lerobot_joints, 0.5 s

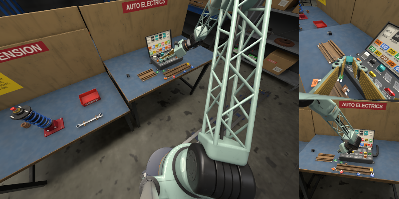R joints 16 51 93 67 51 39, 948 -14 983, 32 66 -68, 93 -34 11, 26. Torso joints 166. Base. Camera 52 203 1585, 57 -5 -82, -9 -100 0
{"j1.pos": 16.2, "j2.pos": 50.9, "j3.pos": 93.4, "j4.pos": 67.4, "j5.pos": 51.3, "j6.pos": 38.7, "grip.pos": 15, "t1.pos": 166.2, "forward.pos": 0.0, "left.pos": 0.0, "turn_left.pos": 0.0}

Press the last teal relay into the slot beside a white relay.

{"j1.pos": 10.6, "j2.pos": 52.6, "j3.pos": 73.8, "j4.pos": 30.8, "j5.pos": 50.9, "j6.pos": 55.9, "grip.pos": 10, "t1.pos": 166.3, "forward.pos": 0.0, "left.pos": 0.0, "turn_left.pos": 0.0}
